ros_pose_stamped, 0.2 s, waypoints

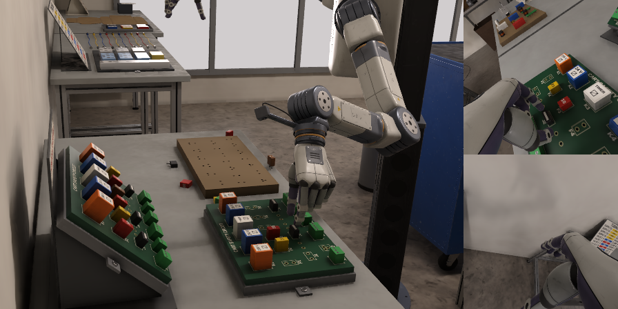R 614 -64 327, 0 0 -100, 100 0 0, 96, tips 15 -12 123, 21 106 124, 4 106 125, -13 107 122, -28 104 102. L 179 803 66, 16 7 -98, 34 -94 -1, 19, tips 15 -24 125, 15 -70 125, 6 -45 65, -10 -43 58, -22 -41 51. Base. Camera 149 1815 554, 14 -93 -35, -99 -17 4
right_pose: {position: {x: 0.6140, y: -0.0635, z: 0.3271}, orientation: {x: -0.707, y: -0.707, z: 0.000, w: 0.000}}
right_gripper: {position: 0.0960}
right_thumb: {thumb_x: 0.0149, thumb_y: -0.0120, thumb_z: 0.1231}
right_index: {index_x: 0.0211, index_y: 0.1056, index_z: 0.1242}
right_middle: {middle_x: 0.0039, middle_y: 0.1063, middle_z: 0.1253}
right_ring: {ring_x: -0.0125, ring_y: 0.1067, ring_z: 0.1216}
right_little: {little_x: -0.0281, little_y: 0.1044, little_z: 0.1022}
left_pose: {position: {x: 0.1787, y: 0.8030, z: 0.0660}, orientation: {x: -0.981, y: -0.174, z: -0.087, w: 0.020}}
left_gripper: {position: 0.0189}
left_thumb: {thumb_x: 0.0148, thumb_y: -0.0236, thumb_z: 0.1246}
left_index: {index_x: 0.0155, index_y: -0.0705, index_z: 0.1254}
left_middle: {middle_x: 0.0064, middle_y: -0.0445, middle_z: 0.0654}
left_ring: {ring_x: -0.0098, ring_y: -0.0428, ring_z: 0.0576}
left_little: {little_x: -0.0218, little_y: -0.0411, little_z: 0.0512}
base: {forward: 0.0000, left: 0.0000, turn_left: 0.000}

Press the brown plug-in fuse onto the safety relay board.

right_pose: {position: {x: 0.6137, y: -0.0639, z: 0.3271}, orientation: {x: -0.707, y: -0.707, z: 0.000, w: 0.000}}
left_pose: {position: {x: 0.1862, y: 0.7634, z: 0.0784}, orientation: {x: -0.995, y: -0.033, z: -0.090, w: 0.008}}
left_gripper: {position: 0.0192}
left_thumb: {thumb_x: 0.0149, thumb_y: -0.0231, thumb_z: 0.1246}
left_index: {index_x: 0.0156, index_y: -0.0708, index_z: 0.1255}
left_middle: {middle_x: 0.0064, middle_y: -0.0446, middle_z: 0.0713}
left_ring: {ring_x: -0.0098, ring_y: -0.0410, ring_z: 0.0637}
left_little: {little_x: -0.0213, little_y: -0.0395, little_z: 0.0565}
base: {forward: 0.0000, left: 0.0001, turn_left: 0.000}
